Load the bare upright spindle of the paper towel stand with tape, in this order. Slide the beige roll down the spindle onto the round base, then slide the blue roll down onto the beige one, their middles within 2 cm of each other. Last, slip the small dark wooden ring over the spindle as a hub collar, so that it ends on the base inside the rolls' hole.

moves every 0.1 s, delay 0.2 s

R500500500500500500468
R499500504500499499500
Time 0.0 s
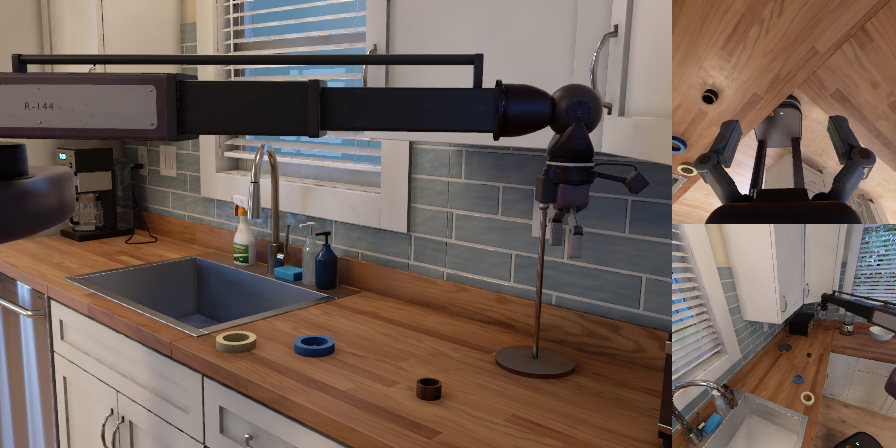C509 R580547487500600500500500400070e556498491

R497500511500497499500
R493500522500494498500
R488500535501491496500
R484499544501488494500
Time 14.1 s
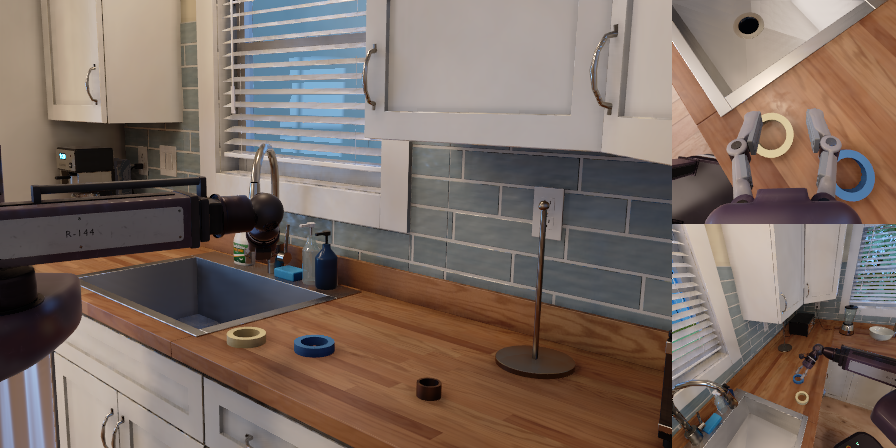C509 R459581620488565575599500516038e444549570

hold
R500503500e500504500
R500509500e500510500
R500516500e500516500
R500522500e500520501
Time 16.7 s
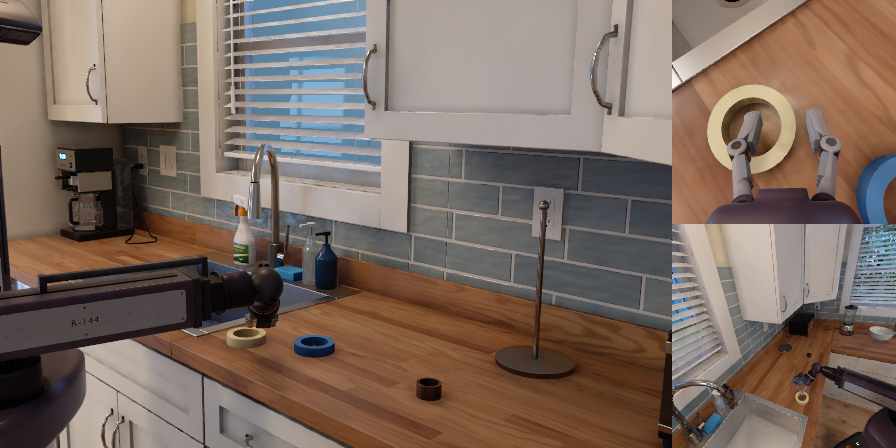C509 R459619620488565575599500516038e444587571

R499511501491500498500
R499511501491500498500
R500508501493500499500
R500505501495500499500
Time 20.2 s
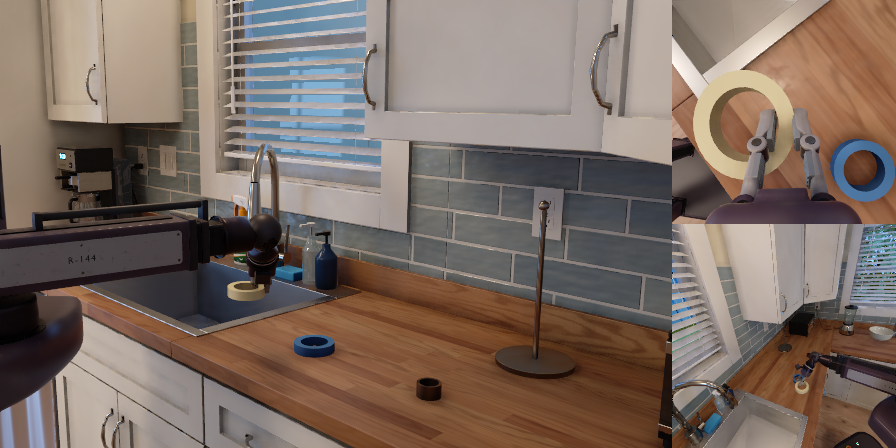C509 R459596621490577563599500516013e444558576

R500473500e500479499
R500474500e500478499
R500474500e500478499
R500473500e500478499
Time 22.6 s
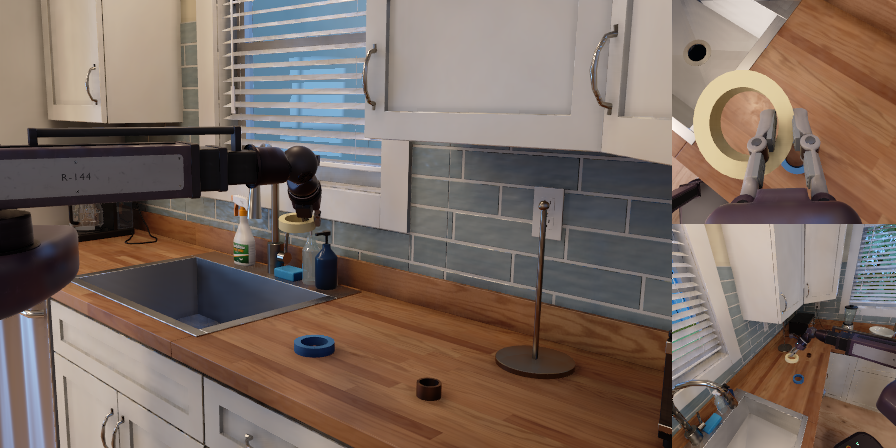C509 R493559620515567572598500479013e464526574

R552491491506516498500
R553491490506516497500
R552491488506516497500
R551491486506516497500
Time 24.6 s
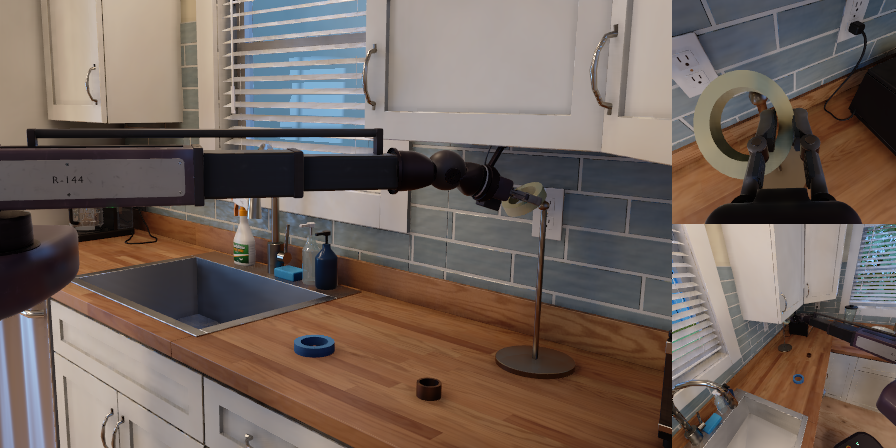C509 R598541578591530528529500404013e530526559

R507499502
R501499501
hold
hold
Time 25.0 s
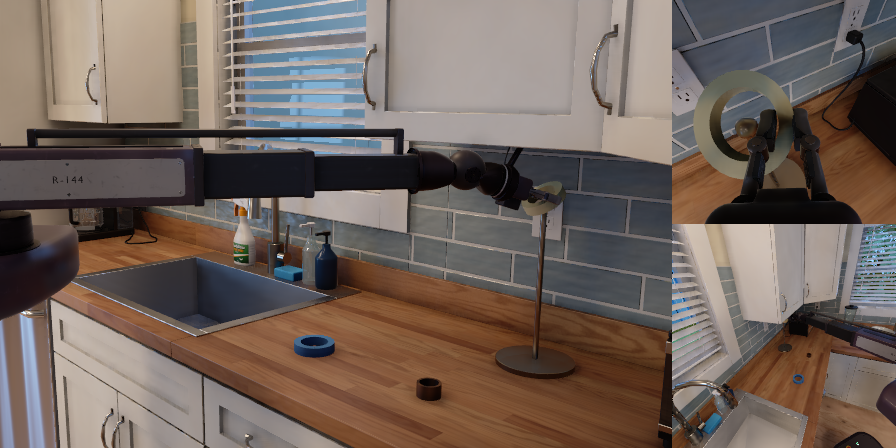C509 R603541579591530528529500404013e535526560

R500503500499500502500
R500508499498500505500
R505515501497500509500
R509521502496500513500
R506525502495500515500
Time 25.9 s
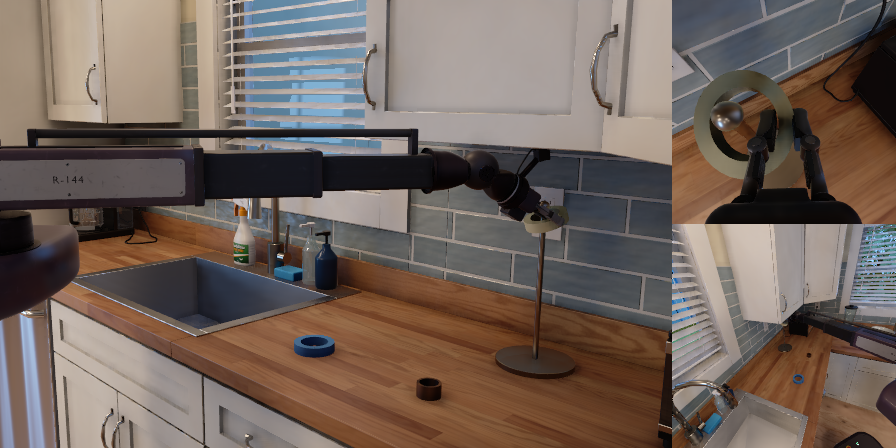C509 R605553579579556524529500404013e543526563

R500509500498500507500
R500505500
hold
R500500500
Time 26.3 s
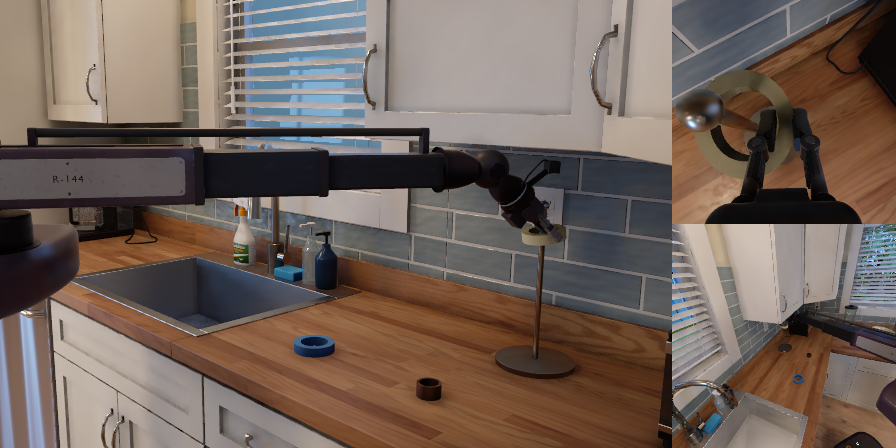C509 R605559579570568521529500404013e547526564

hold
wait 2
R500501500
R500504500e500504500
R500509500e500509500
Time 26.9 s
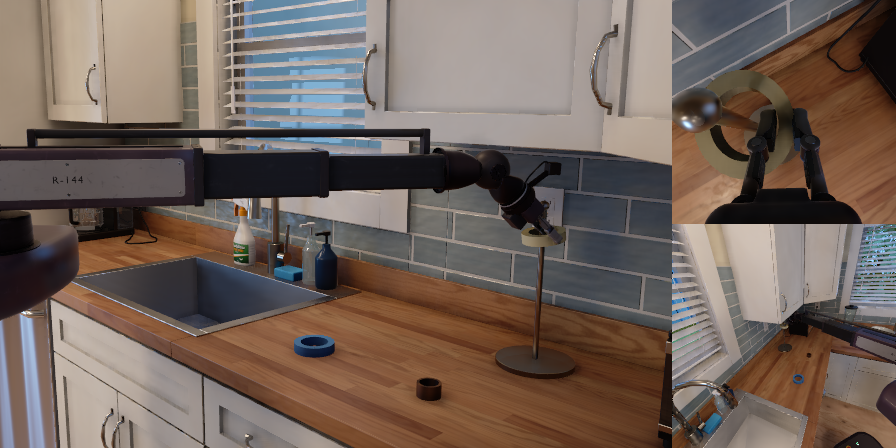C509 R605559579570568521529500404013e547526564

R500515500e500515500
R500520500e500519500
R500523500e501521501
R500527500e502522501
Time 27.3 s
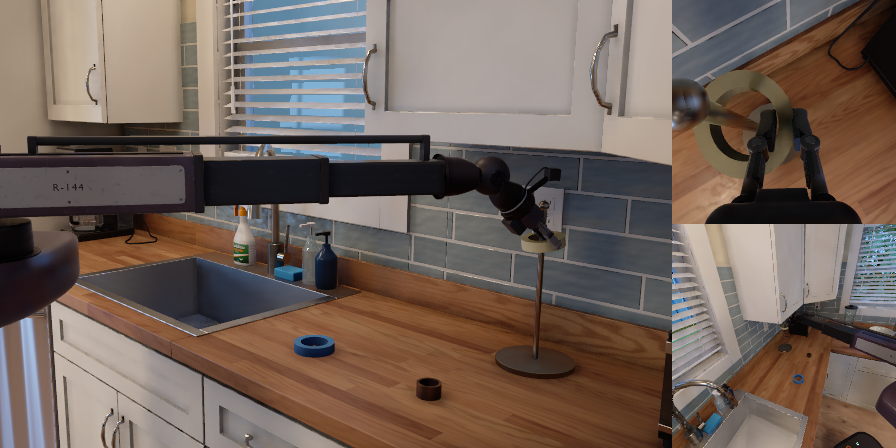C509 R605564579570568521529500404013e547533564

R500528500e503522501
R500527500e502521501
R500525500e500521500
R500526500e501522500
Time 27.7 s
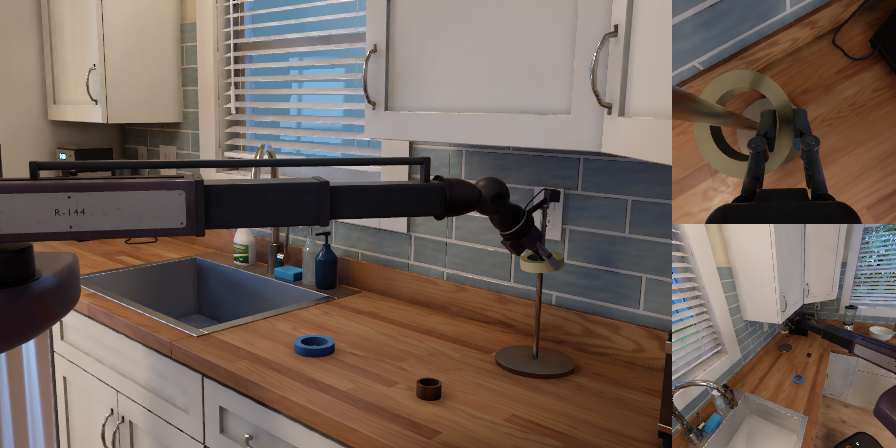C509 R605575580569569521529500404013e548543564

R500526500e500522500
R500525500e500521500
R500525500e500521500
R500525500e500522500
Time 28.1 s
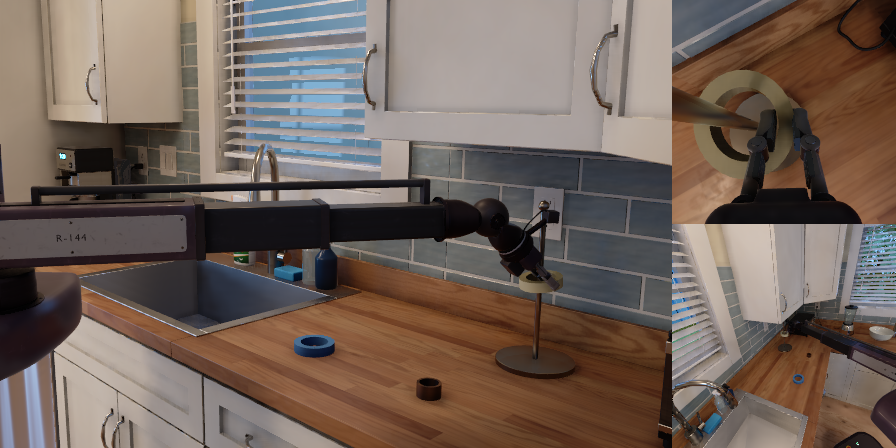C509 R605585580569569521529500404013e548553564

R500526500e501521500
R500526500e500521500
R500526500e500521500
R500526500e500521500
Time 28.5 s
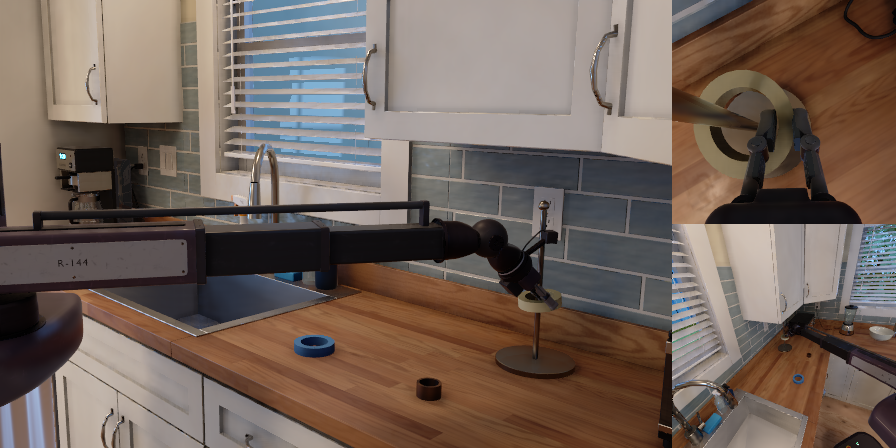C509 R605595580569569521529500404013e548563564

R500525500e500522500
R499525500e500521500
R499525499e500522500
R500525500e500522500
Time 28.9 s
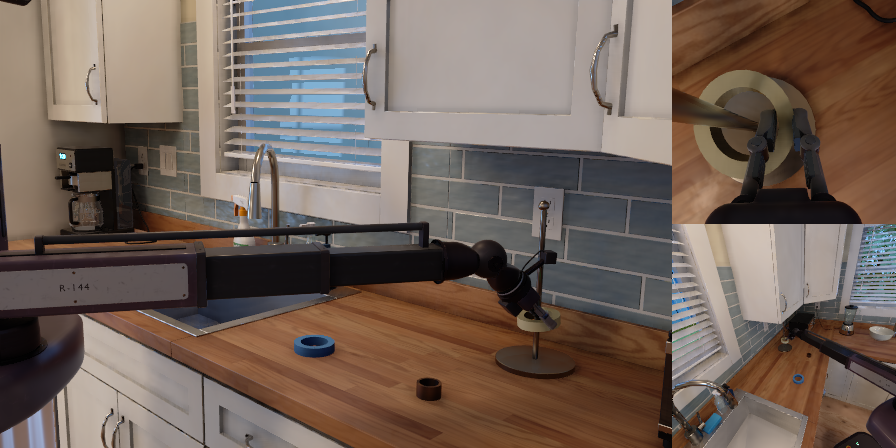C509 R606605580569569521529500404013e548573564

R500522500e500522500
R500518500e498520500
R500511500e499513500
R500505500e500505500
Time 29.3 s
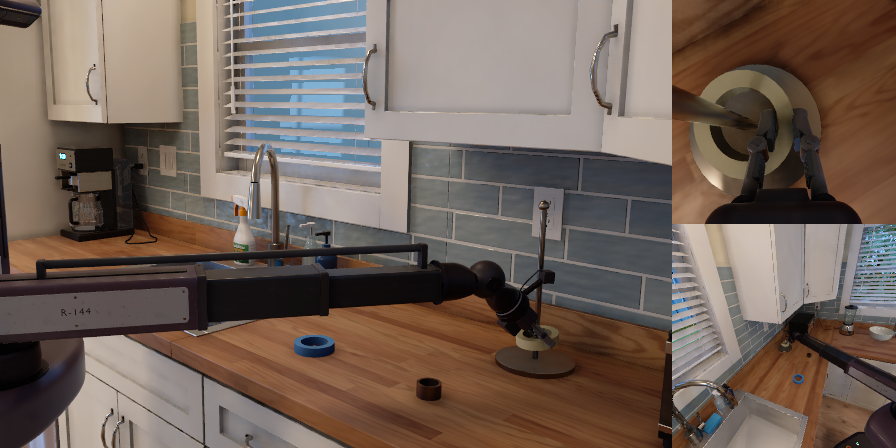C509 R605615580570568521529500404013e547582564

hold
hold
R499502501499500502500
R499505502498500505500
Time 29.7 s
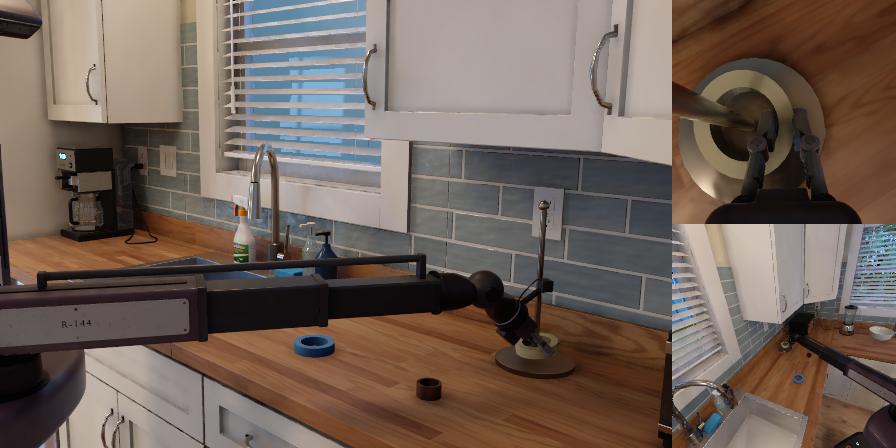C509 R605617580570568521529500404013e547584564

R500508503498500507500
R500509502498500508500
R500509501498500507500
R500506501498500505500
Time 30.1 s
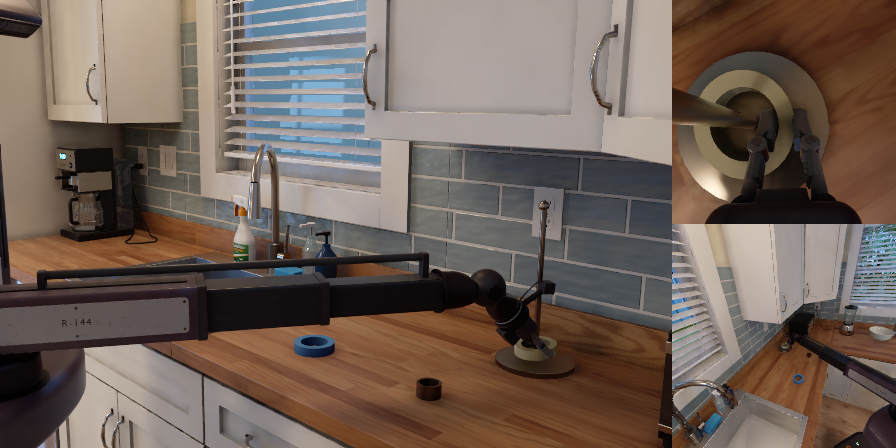C509 R605619581565574520529500404013e550583566

R500503500
hold
hold
R500501500
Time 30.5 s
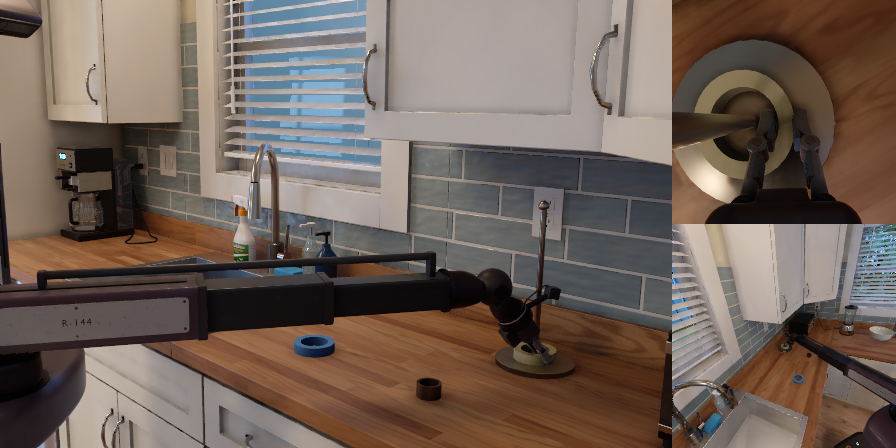C509 R605621581560578518529500404013e552583566

R500501500500500500511
hold
hold
hold
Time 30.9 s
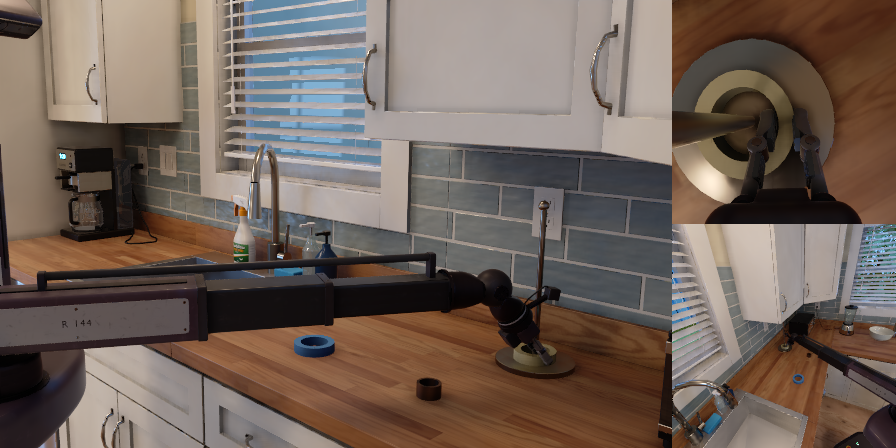C509 R605622581560578518529500404016e552584566

R500499500
R500498500501500499500
R500495500501500496500
R499491500502500493500
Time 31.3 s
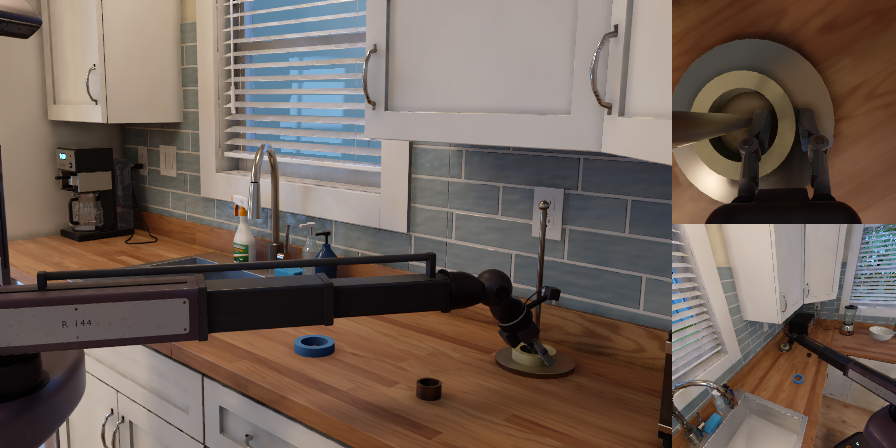C509 R605621581561577519529500404024e552584566

R498488499503500491500
R492487497503500490500
R485488495503500492500
R484492495502500495500
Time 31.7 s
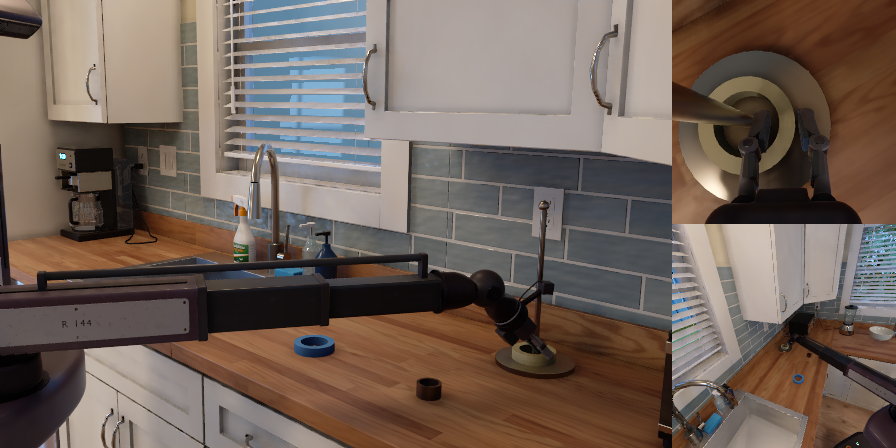C509 R604617580570568521529500404024e546584564

R489496496
R494499498500500499500
hold
R500500500
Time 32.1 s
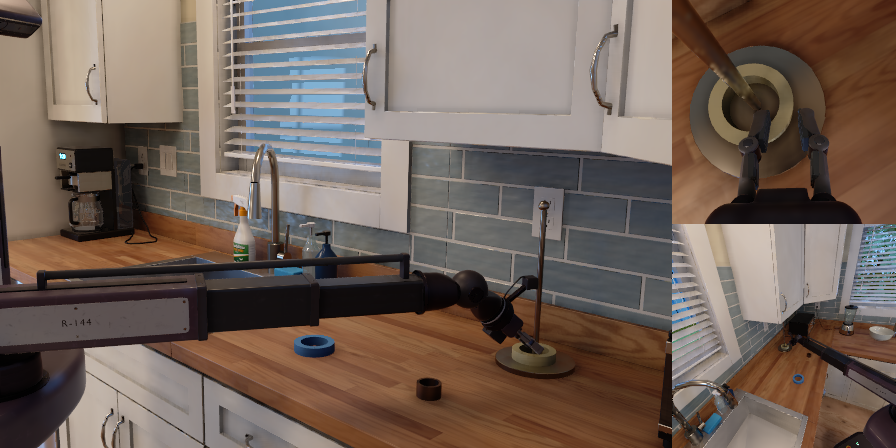C509 R598615579573564522529500404024e539583562

hold
R499500500500500500514
R494500502500499500500
R487500506500498500500
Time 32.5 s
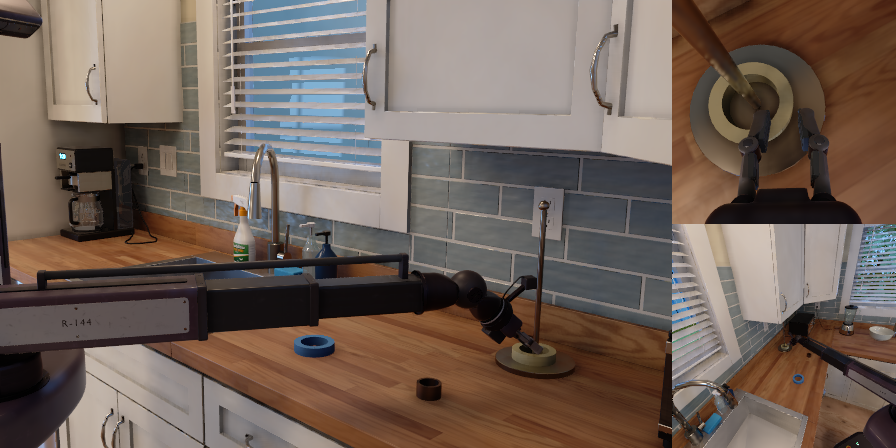C509 R598615579573564522529500404024e539583562

R475500511500496500500
R464500515500493500500
R456500517500492500500
R453500517501491500500
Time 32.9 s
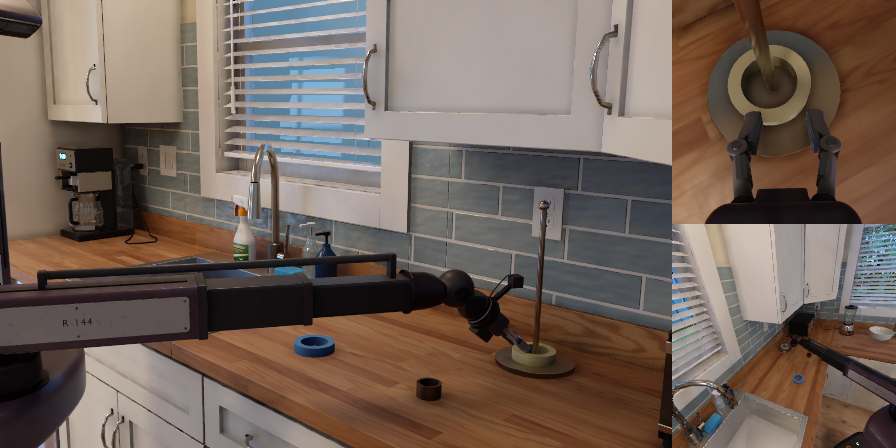C509 R588615583572565527535500406038e529583564

R451500516501491500500
R450500515500491500500
R449500515500490500500
R450500513500490500500
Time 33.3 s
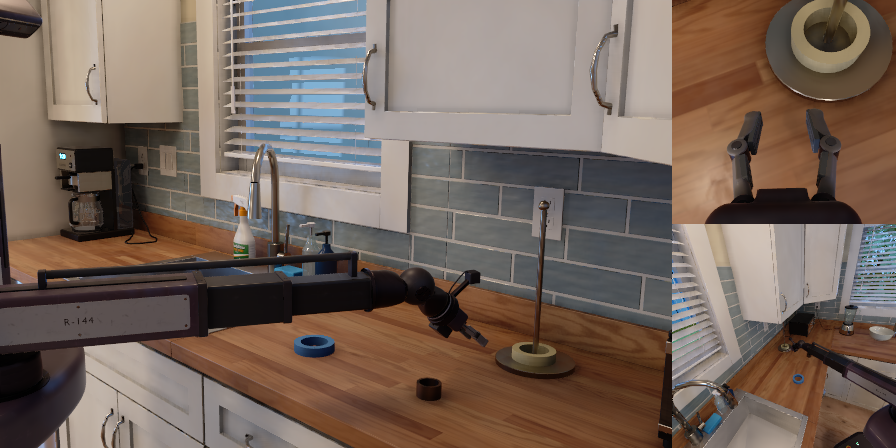C509 R567615591567564536547500412038e510583566

R449500511500490500500
R448500510500490500500
R448500509500490500500
R449500507501490500500
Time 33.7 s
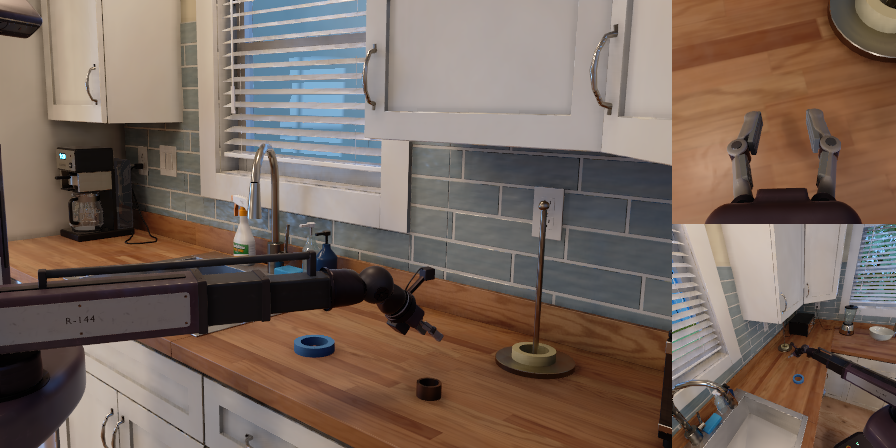C509 R544615597562564545560500420038e491583566

R449500505501490500500
R448500504500490500500
R448501503500490500500
R449500502500490500500
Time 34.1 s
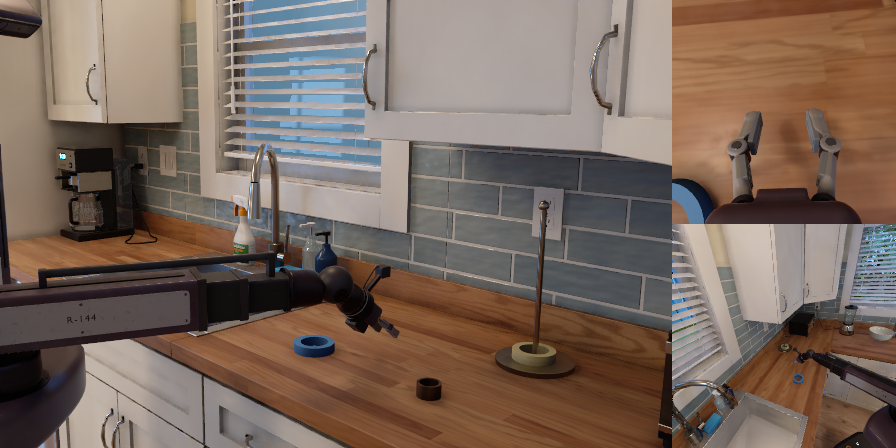C509 R521615600554564554571500430038e472583564

R452500500500491500500
R457500498500492501500
R470500498501494501500
R482500499501496500500
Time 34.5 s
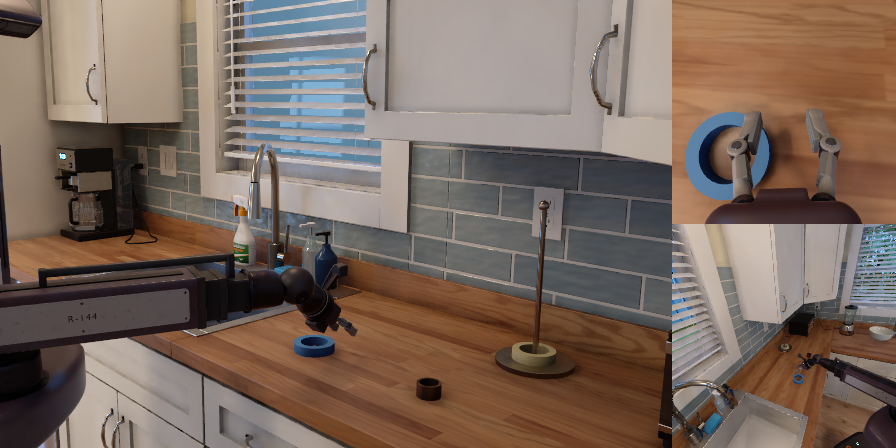C509 R500615601546564561580500440038e455583561

R492501500500498500500
hold
hold
hold
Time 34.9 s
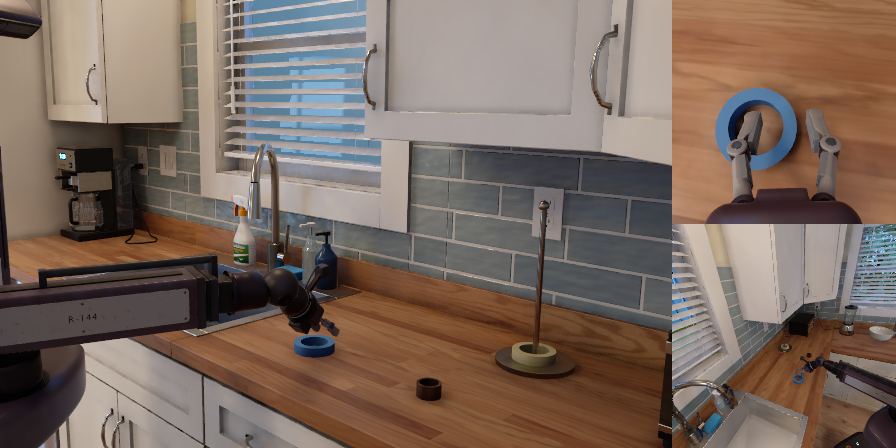C509 R495615601544564563582500443038e451584560

hold
R500501500
R500505500e500505500
R500509500e500509500
R500508500e500508499
hold
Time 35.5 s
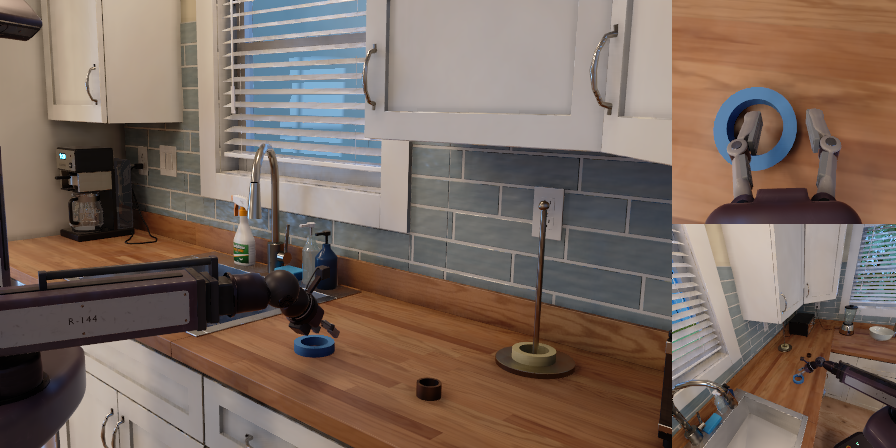C509 R495617601544564563582500443038e451586560

hold
hold
R500502500499500501500
R501504500497500502500
R501508500495500503500
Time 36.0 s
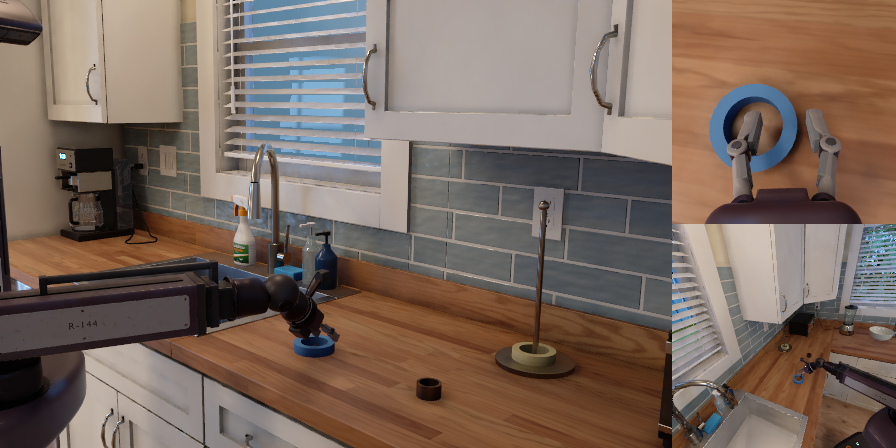C509 R495618601544564563582500443038e451587560

R501510501493500505500
R501511501492500505500
R501511501492500505500
R500508501494500504500
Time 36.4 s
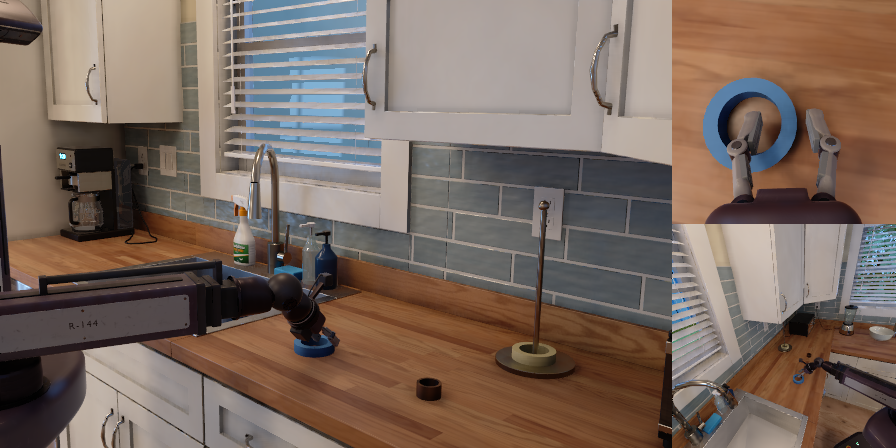C509 R495622601540572557582500443038e454587563

R500505500496500503500
hold
hold
R500500500
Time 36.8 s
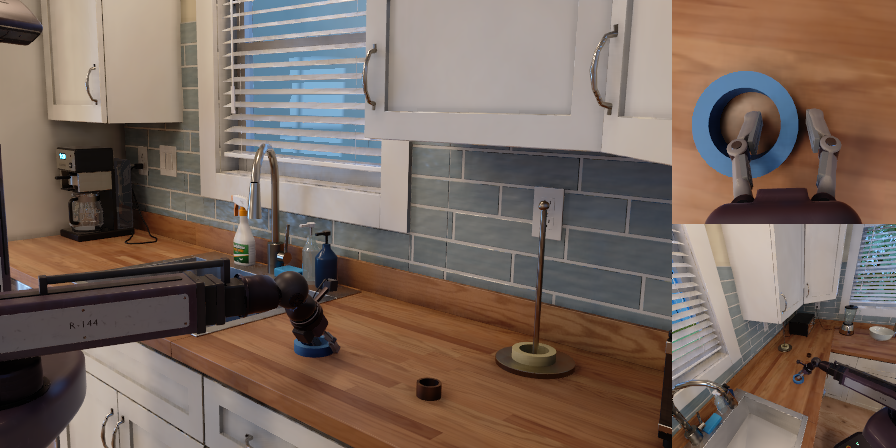C509 R495625601536578551582500443038e456587565

hold
R500500500499499500462
hold
R500500500500500500500
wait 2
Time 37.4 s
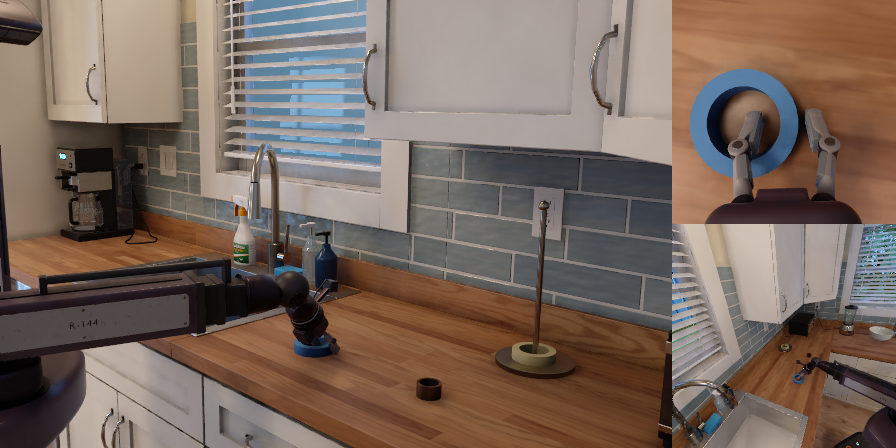C509 R495625601535578551582500443029e456587565

hold
hold
hold
R501499500
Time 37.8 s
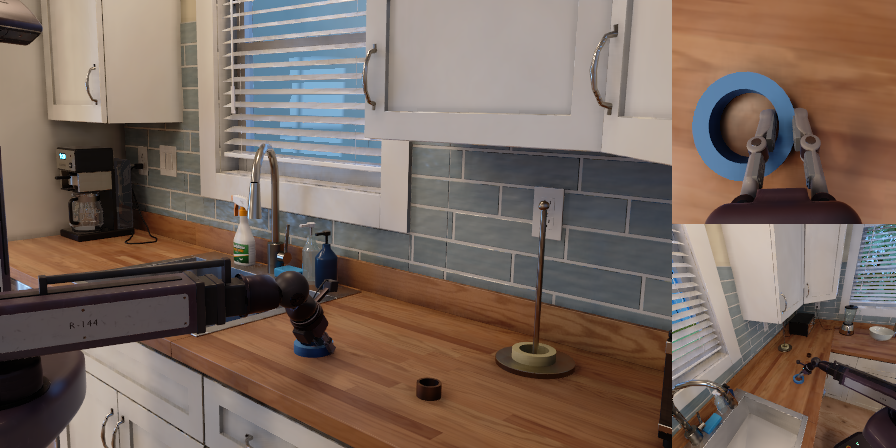C509 R495625601535578551582500443012e456587565

R501495500e500495500
R500490500e500490500
R500486500e499486500
R500481500e499482500
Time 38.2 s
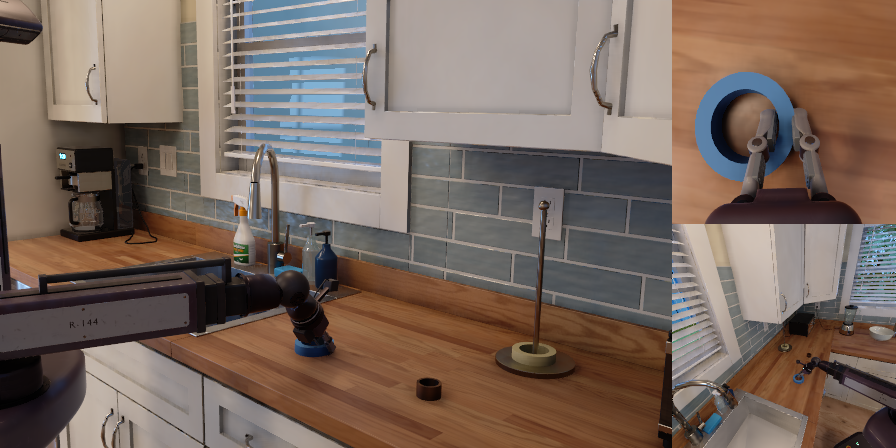C509 R496623601535578551582500443012e456584565

R500477500e499479499
R500473500e498478498
R500471500e498478498
R500472500e498478498
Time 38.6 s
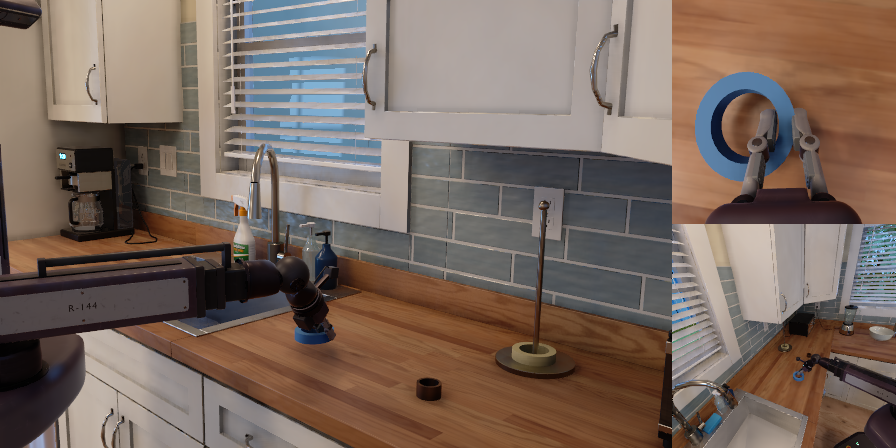C509 R495615601536578551582500443012e456575565

R500474500e499478499
R500475500e500478500
R500473500e499479499
R500473500e499478499
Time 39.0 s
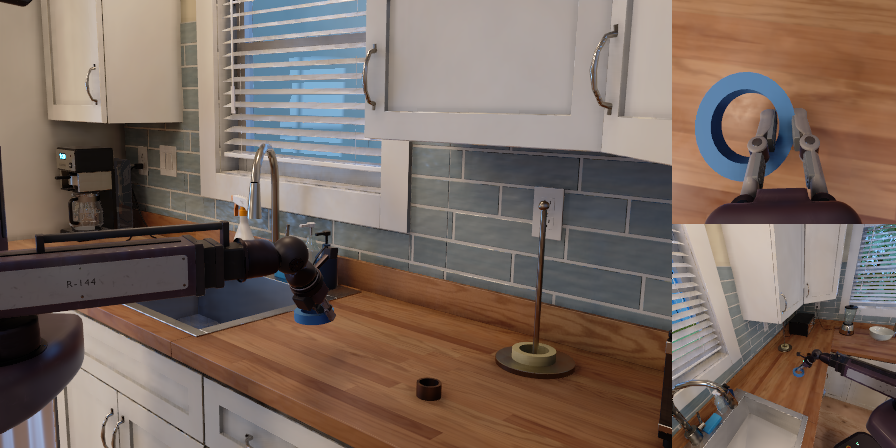C509 R495604601536577552582500443012e456565565

R500474500e500479500
R500474500e500478500
R500474500e500478500
R500474500e500478500
